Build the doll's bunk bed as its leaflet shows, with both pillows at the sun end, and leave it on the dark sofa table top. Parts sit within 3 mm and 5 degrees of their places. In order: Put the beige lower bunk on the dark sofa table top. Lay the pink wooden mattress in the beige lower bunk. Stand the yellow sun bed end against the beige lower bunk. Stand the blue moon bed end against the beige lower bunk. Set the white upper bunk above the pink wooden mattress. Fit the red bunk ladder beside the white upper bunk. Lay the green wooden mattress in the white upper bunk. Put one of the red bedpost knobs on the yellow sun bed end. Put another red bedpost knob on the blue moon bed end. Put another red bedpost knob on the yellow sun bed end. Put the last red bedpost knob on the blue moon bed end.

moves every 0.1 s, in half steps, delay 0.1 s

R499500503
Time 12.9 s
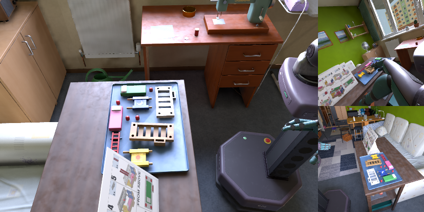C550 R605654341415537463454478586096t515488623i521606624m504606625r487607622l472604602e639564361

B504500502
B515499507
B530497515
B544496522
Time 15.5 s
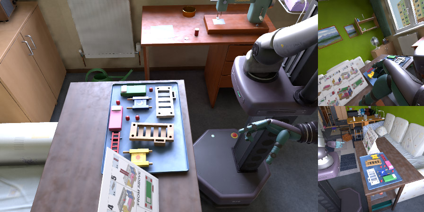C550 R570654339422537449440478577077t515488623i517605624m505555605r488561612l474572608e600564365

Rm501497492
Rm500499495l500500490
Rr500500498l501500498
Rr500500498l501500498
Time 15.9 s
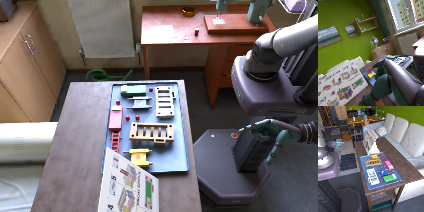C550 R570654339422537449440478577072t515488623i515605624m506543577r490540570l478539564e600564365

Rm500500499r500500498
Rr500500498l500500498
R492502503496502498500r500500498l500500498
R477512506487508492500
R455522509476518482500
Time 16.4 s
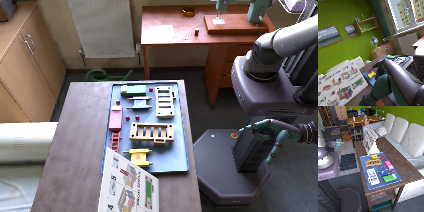C550 R570654339422537449440478577072t515488623i515605624m506544575r490540567l479539561e600564365

R431536513462528472500
R415542514452534468500r500501500
R409546518445540465500
R409546523443542466500
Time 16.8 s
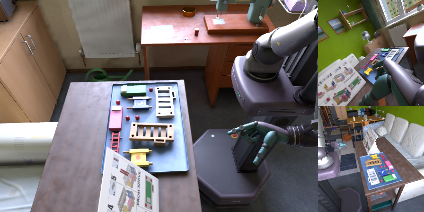C550 R560659341420538453449501586072t515488623i515605624m506544575r490540566l479539560e593562366

R414544527444544468500
R420544528445546469500
R425542529445546472500
R428540529445548472500
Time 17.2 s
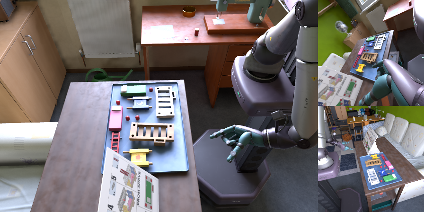C550 R545667345416539461476537590072t515488623i515605624m506544575r490540566l479539560e583560371

R432538531444550475500
R435536532445550476500
R438536533447552478500
R440536533447552478500
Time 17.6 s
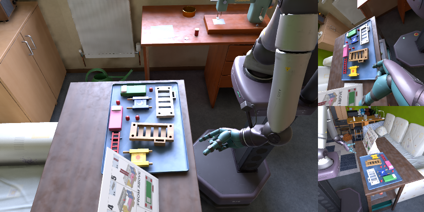C550 R533674350413540473507566575072t515488623i515605624m506544575r490540566l479539560e575557377

R443534534447554478500
R445532532446554481500
R447530533447554483500
R450528534447554483500
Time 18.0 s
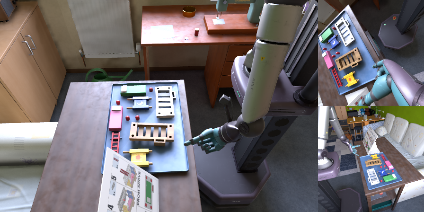C550 R523681356411545488535582544072t515488623i515605624m506544575r490540566l479539560e568556384

R452526532447556483500
R450524534449556481500
R452522532450556483500
R453518534448556484500
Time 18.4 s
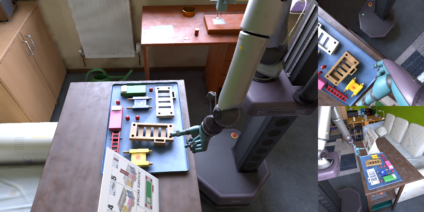C550 R515686362415552502552585504072t515488623i515605624m506544575r490540566l479539560e562555390

R453516534448556484500
R454514536448556484500
R454512536448556484500
R455508537448556484500
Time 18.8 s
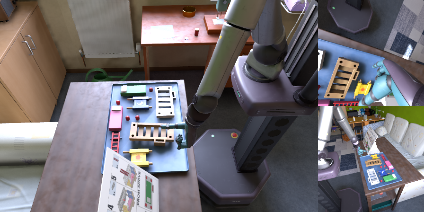C550 R507689368422562512554575462072t515488623i515605624m506544575r490540566l479539560e555556397

R455504537447556483500
R455500540447556483500
R454496543446554484500
R456492546446554484500
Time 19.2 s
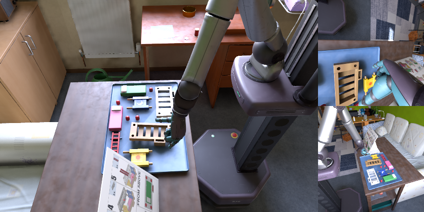C550 R500691374434573516541553426072t515488623i515605624m506544575r490540566l479539560e545558414

R456488549446552484500
R458488552446552484500
R458498552446550484500
R463516549451544488500
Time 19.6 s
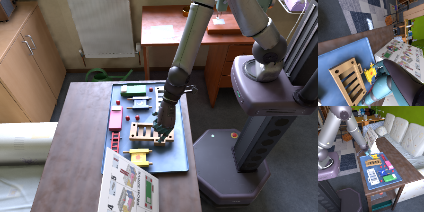C550 R493690381446584510518523404072t515488623i515605624m506544575r490540566l479539560e538565442

R474546537464532490500
R486564522479518495500
R497564509
R499548503
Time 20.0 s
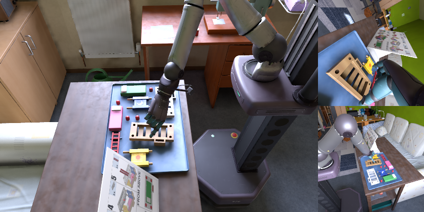C550 R488696387453588500498499400072t515488623i515605624m506544575r490540566l479539560e534578461

hold
R503510501
hold
hold
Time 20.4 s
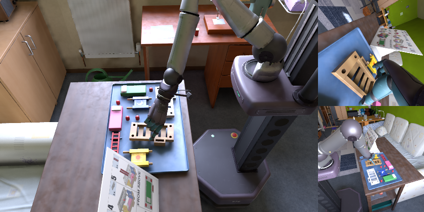C550 R487702388453588500497498400072t515488623i515605624m506544575r490540566l479539560e531582460

hold
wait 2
R503496501
hold
hold
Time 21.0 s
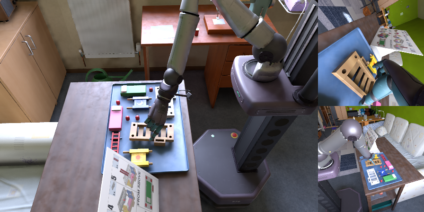C550 R488702388453588500497498400072t515488623i515605624m506544575r490540566l479539560e531582460

hold
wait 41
R502516499t500502501i500496501
R502532499t500505502i500490502
R502540499i500490501
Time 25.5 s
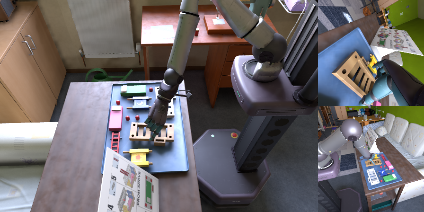C550 R488703388453588500497498400070t515489623i515603624m506544575r490540566l479539560e530582460

R500534500t500505501i500493501
Rt500505500i500495500
R501508502t500505500i500501500
Rt500504500
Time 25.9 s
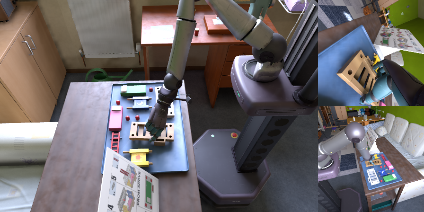C550 R487709387453588500497498400058t515496625i515594625m506544575r490540566l479539560e527586458

R503500501t500504501i500494501l500500499
Rt500515502i501481501m500500497r500500497l500500498
Rt501527501i502470499l501500497
Rt501531500i502470498m500500497r500500497
